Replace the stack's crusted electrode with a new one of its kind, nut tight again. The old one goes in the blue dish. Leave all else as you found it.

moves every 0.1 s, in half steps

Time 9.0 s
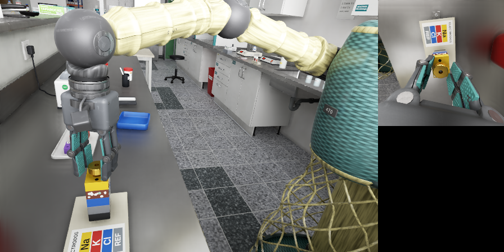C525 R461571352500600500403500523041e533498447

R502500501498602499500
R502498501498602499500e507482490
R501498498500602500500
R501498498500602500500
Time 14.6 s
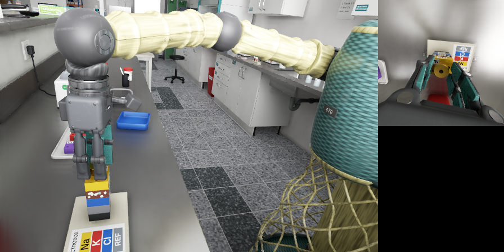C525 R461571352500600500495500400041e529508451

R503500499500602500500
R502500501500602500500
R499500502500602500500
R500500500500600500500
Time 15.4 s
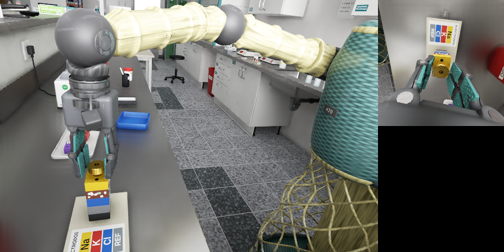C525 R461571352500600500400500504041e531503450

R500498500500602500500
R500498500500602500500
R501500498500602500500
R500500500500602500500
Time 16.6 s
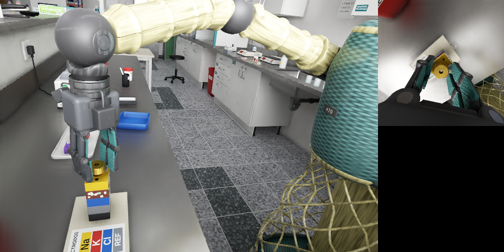C525 R461571352500600500573500568041e535494446

R500500500500602500500
R500498500500602500500e513480486
R502498501500604500500
R503500499500604500500
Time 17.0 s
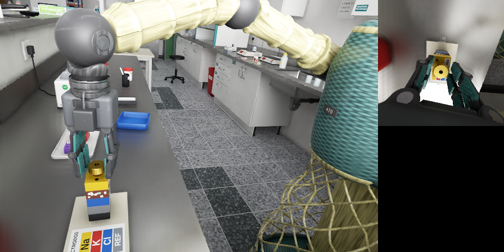C525 R462571352500600500600500496041e537491443

R500500500500580500500
R500498500500550500483
R500500500500522500500
R500500500500500500500
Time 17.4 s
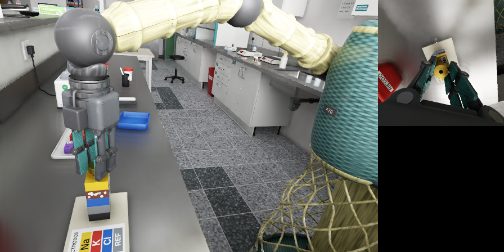C525 R461571352500600500593500464029e538489441

R500502500500462500500
R500502500500424500500
R500502500500404500500
R500500500500398500500
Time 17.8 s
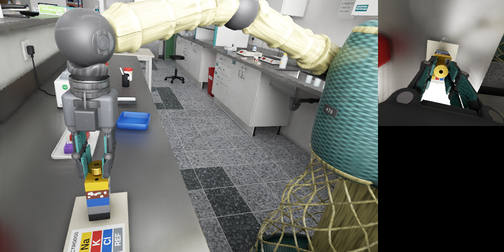C525 R461571352500600500598500521029e537491443

R500500500500396500500
R500500500500394500500e492512507
R500500500500396500500
R500500500500396500500
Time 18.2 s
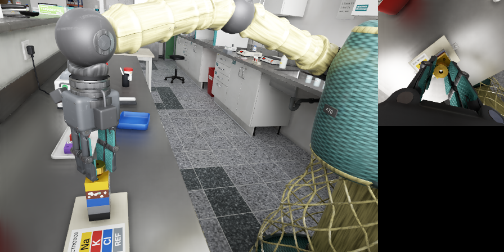C525 R461571352500600500553500585029e535494446

R500500500500396500500
R500500500500396500500
R500500500502396501500
R500500500502396501500
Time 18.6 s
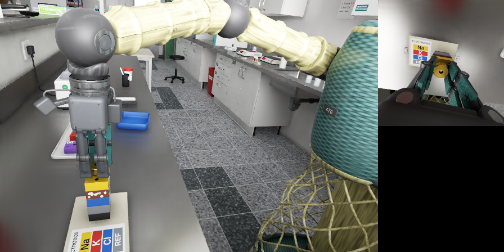C525 R461571352500600500477500597029e533498448

R500500500500396500500
R500500500500398500500
R500500500502398501500
R500500500502396501500e498508499
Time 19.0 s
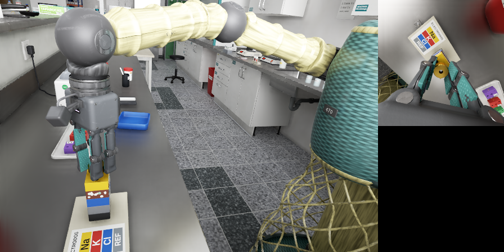C525 R461571352500600500415500552029e531501449

R500500500502396501500
R500500500502396501500
R500500500500396500500
R500500500500396500500
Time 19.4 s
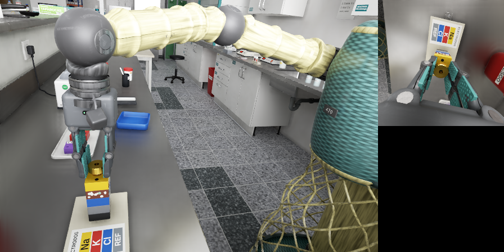C525 R461571352500600500403500475029e531504450

R500500500500396500500
R500500500500396500500
R500500500500398500500
R500500500500400500500
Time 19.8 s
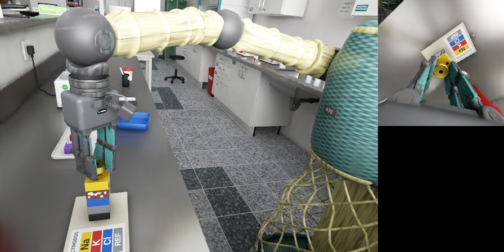C525 R461571352500600500450500414029e530507451

R500500500500402500500
R500500500502402501500
R500500500502400501500
R500500500500402500500
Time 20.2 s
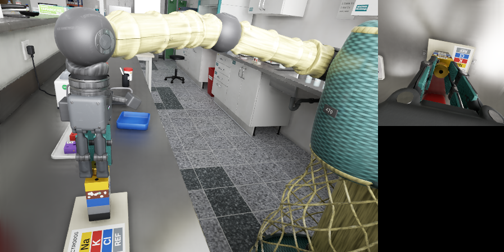C525 R461571352500600500523500403029e529509451

R500500500500424500500
R500500500500464500500
hold
hold
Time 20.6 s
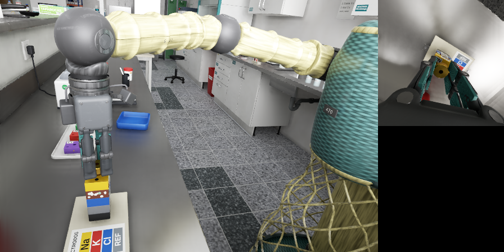C525 R461571352500600500546500411029e529510451

R500500500500512500511
R500500500500528500500
R500500500500558500500e504484500
R500498500500588500500
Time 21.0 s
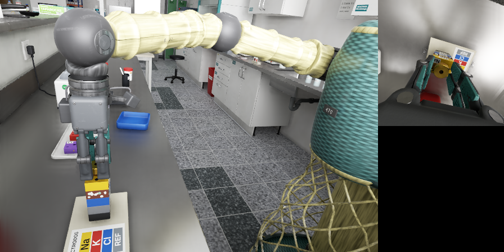C525 R461571352500600500515500401040e529509451

R501496498500600500500
R503500499500602500500
R500500500500602500500
R500500500500602500500
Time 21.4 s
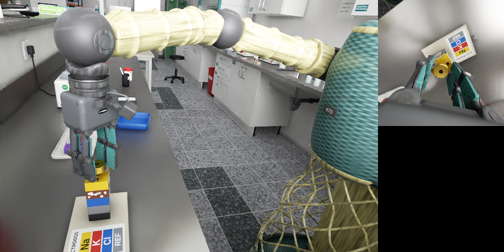C525 R461571352500600500441500419040e530506450

R500498500500602500500
R502500501500602500500
R502500501500602500500
R501500498499602502500
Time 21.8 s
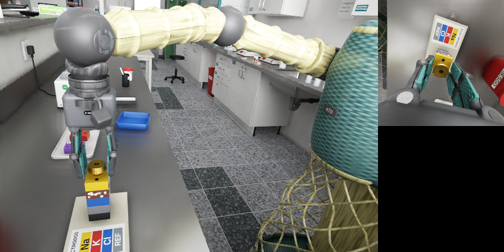C525 R461571352500600500401500485040e531504450

R501500498499602502500
R500498500498602499500
R500498500498602499500
R500500500500602500500e509482495
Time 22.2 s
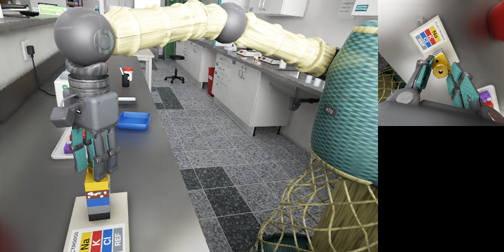C525 R461571352500600500419500559040e531502449

R502500501500602500500
R502498501500602500500
R500498500500602500500
R500498500500602500500
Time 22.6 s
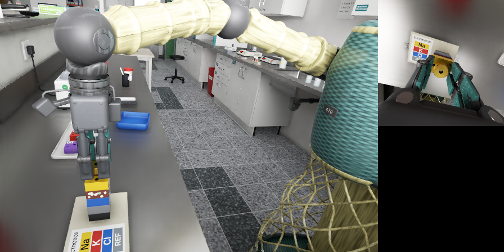C525 R461570352500600500485500599040e533498448

R500500500500600500500
R501500498500600500500
R500500500500602500500
R500498500499602502500e510478492
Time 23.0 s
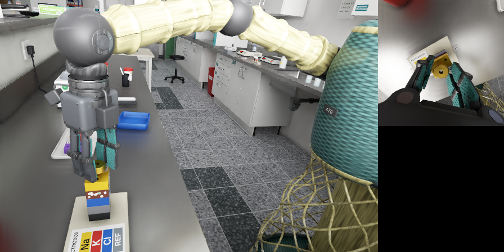C525 R461571352500600500559500581040e534496446

R502498501499602502500
R502500501500602500500
R500500500498602499500
R500500500498604499500
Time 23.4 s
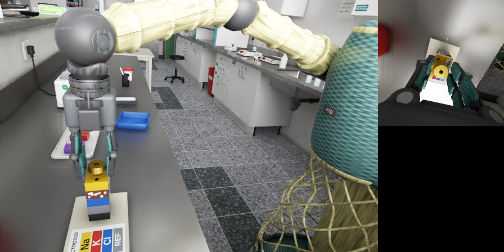C525 R461571352500600500599500516040e536492444

R502500501500604500500
R501498498500580500500
R501498498500548500483
R499500502500522500500
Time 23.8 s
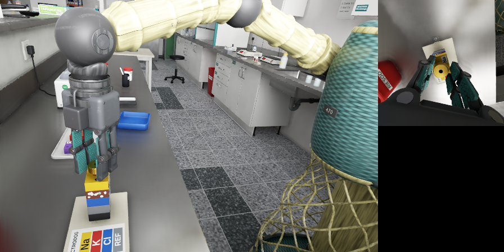C525 R461570352500600500594500465030e538490442

R499502502500500500500
R502502501500464500500
R502502501500426500500e493506506
R500502500500404500500
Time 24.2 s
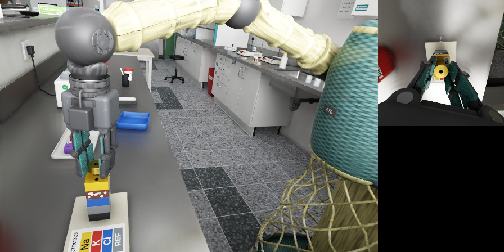C525 R461570352500600500600500500030e537490443

R500500500500396500500
R500500500502394501500
R500500500502394501500
R500500500500396500500
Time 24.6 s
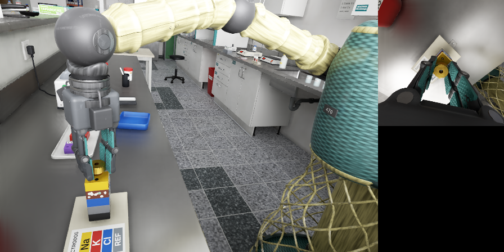C525 R462570352500600500569500572030e535494445

R500500500500396500500
R499500502500398500500
R500500500500398500500
R500500500500396500500
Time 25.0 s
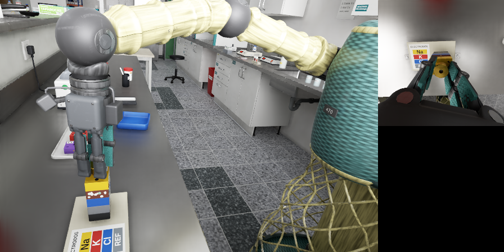C525 R462570352500600500497500600030e533497448

R498500499500396500500e497510503
R498500499500396500500
R498500499502396501500
R498500499502396501500
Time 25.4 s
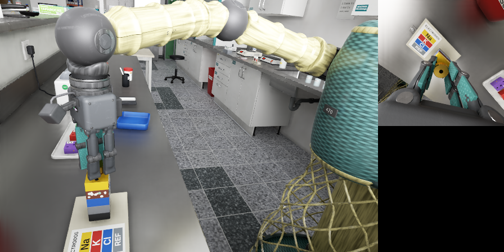C525 R462570352500600500433500574030e532500449

R498500499500396500500
R498500499500398500500
R498500499500398500500
R500500500500396500500
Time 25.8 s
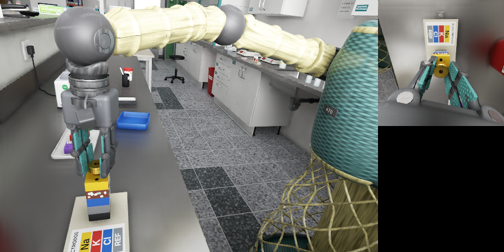C525 R461570352500600500400500505030e531503450

R501500498502396501500
R501500498502396501500
R501500498500396500500
R501500498500396500500
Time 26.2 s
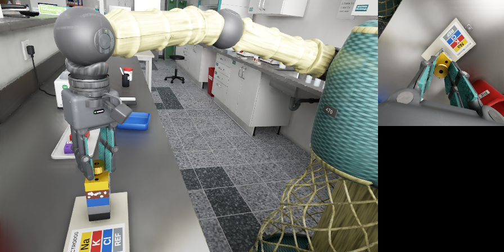C525 R461570352500600500434500425030e530506450

R500500500500396500500
R500500500500398500500
R500500500500400500500
R500500500500400500500e499502502
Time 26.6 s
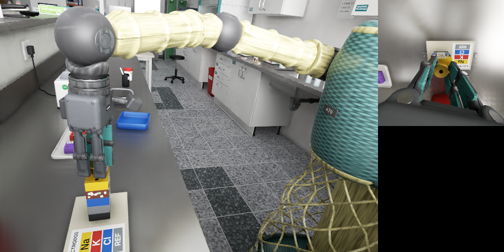C525 R461570352500600500506500400030e529509451

R500500500500402500500
R501498498500428500500
R500494500500468500500
R502492501
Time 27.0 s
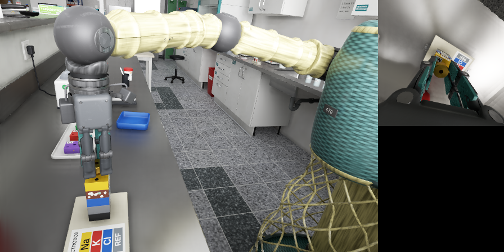C525 R461570352500600500546500411030e529509451

R502494501
hold
hold
R500484500
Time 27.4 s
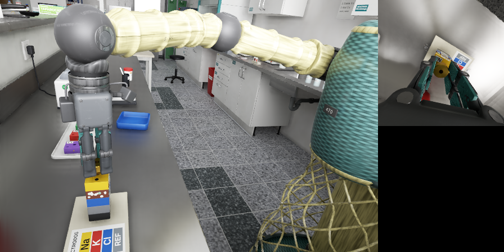C525 R461569352500600500546500411030e529509451

R502466501500504500500
R506458507500528500500
R512464517500554500500
R525476536500572500500e503428550
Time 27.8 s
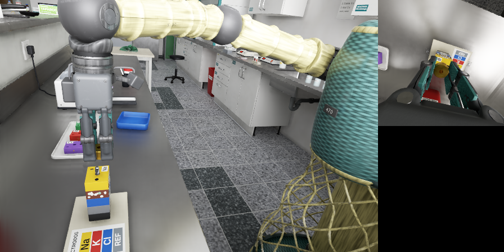C525 R463562354500600500519500402030e529504454

R540490556500584500500e515386564
R548496573498588499500e514392575
R551502576499586497500e511422582
R546520572499588497500e509444575
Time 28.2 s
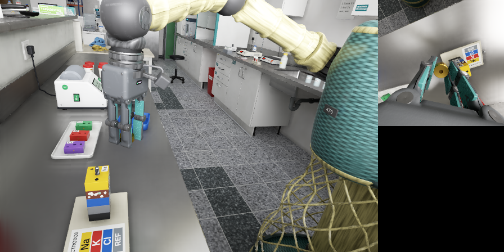C525 R474562370499600500455499411030e532482470

R543538568499592497500e510454564
R539560553499594497500e508470541
R527576537501594498500e505486513
R513592519501594498500e501502487
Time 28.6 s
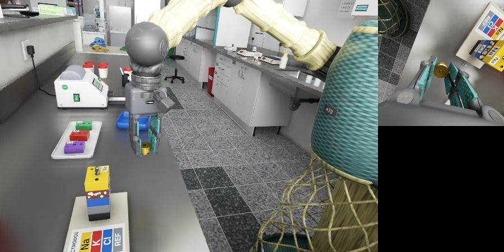C525 R481576380500600500407500463030e534475479

R504598506500592500500e498512471
R502590501500584500500e492524474
R502576501500572500500e490528478
R500558500499548502500e495518482
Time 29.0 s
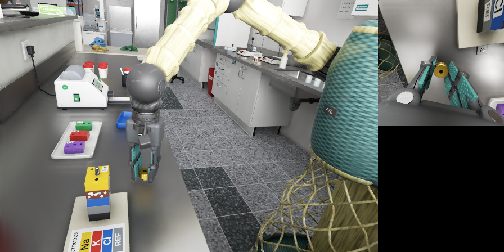C525 R481596381501600500402500522030e532480474

R500536500e496512489
R502516501500504500500
R503506499
R501502498
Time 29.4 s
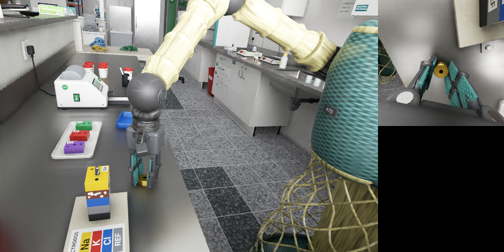C525 R481599381500600500403500526030e532482472

hold
hold
R500500500
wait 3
R500500500500500500516
hold
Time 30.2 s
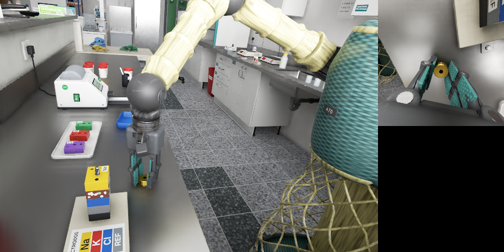C525 R481599381500600500403500526030e532482472

hold
hold
R501496498
R501480498
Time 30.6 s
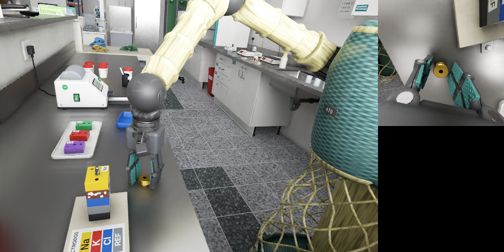C525 R481599381500600500403500526046e532482472

R501458498499502502500
R502430501497512507500
R502410501496524514500
R497398497493534519500e549406503
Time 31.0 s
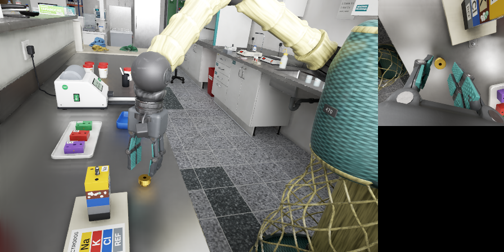C525 R481585381494600498406495535046e536471475

R495400491490540522500e556404493
R491410482487542523500e556418484
R483424470485542522526e552436469
R472444452484542521500e545456446
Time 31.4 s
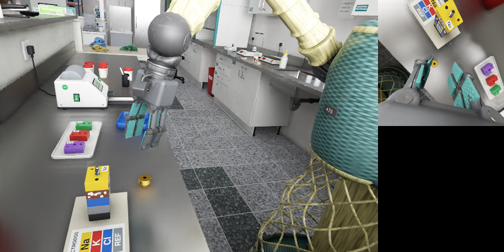C525 R478565377476597494424486563048e548453471

R462460434482540520500e538474427
R457480421480540519500e531494413
R454494419477540520500e531506404
R459506431475538521500e529508414
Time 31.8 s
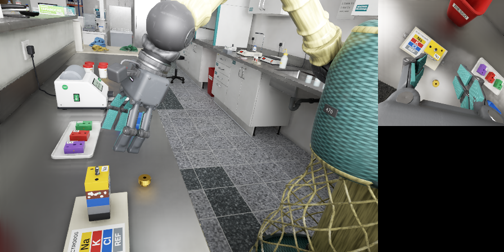C525 R469559361460591490450487586072e556451453

R470510446475536521500e521508435
R482514467476532518500e517504457
R491516485478524514500e517500468
R496512494487514509500e509500486
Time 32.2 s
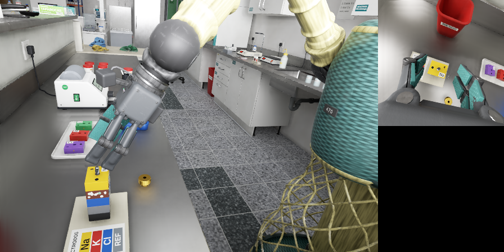C525 R464562353446583486473499596072e559452442

Re497504503
R500502500
R499502502
hold
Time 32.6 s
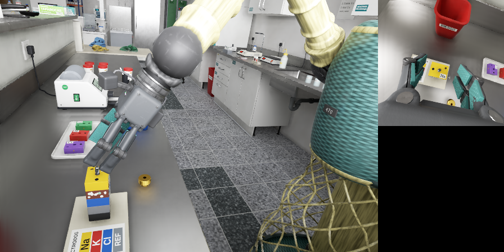C525 R464563353444581486475500597072e559453443

hold
R492516498e482518505
R484532497500502500500e465536513
R481542498e460542515
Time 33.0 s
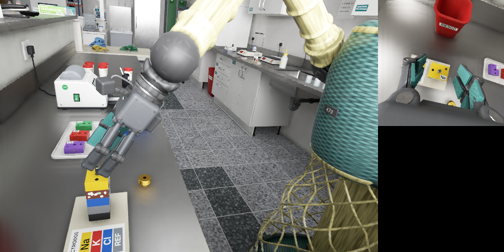C525 R463566352444582486476500597072e555456444

R484538497e464540512
R486530496e476532504
R490524498
R495514497
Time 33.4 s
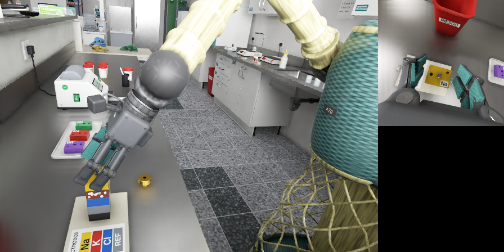C525 R460573352444582486476500597072e549464445

R498502499
hold
R502498501500500500473
R500500500
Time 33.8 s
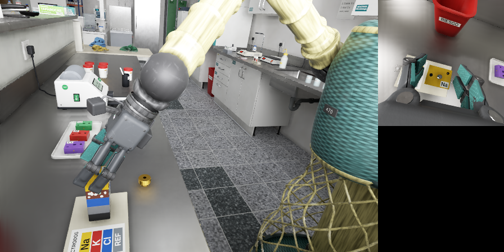C525 R459574352444582486476500597071e549464445

hold
hold
hold
hold
R500484500
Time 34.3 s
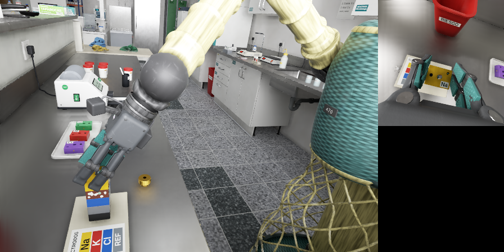C525 R459574352444582486476500597053e549464445

R500466500
R500454500
R500452500
R503456499
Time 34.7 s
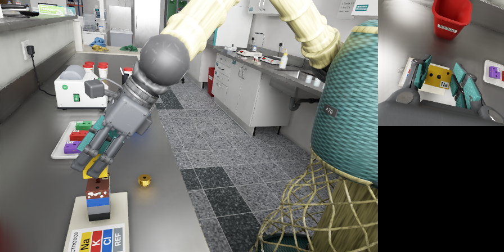C525 R459565352444582486476500597053e550461448

R509458500
R525468503
R547480504
R571496504e540452494
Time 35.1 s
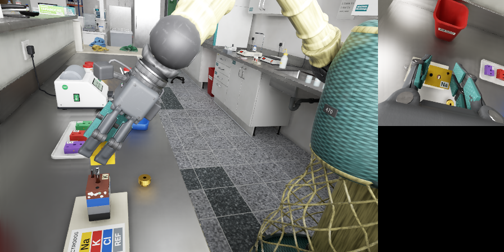C525 R465559352444581486476500597053e554454450

R589506504e550448488
R586524505e543460483
R571544504501498498500e518486491
R549570503e486518496
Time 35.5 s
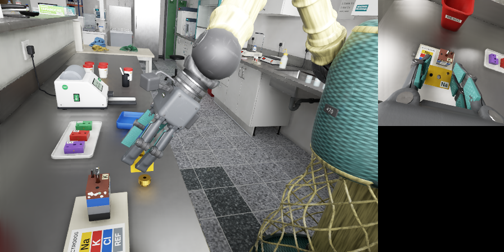C525 R483563353444581486475500597053e562446447

R530588503e460544501
R515596500e445564505
R506596501e445570501
R503590499e453566496
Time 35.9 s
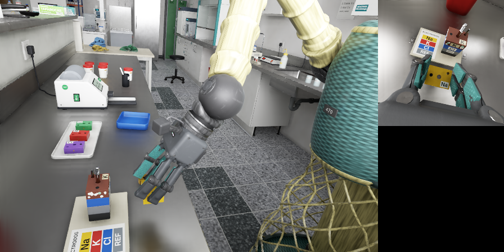C525 R487584353444582486475500597053e552459447

R501576498e454564505
R502554501e466550506
R501530503e485526500
R502512501
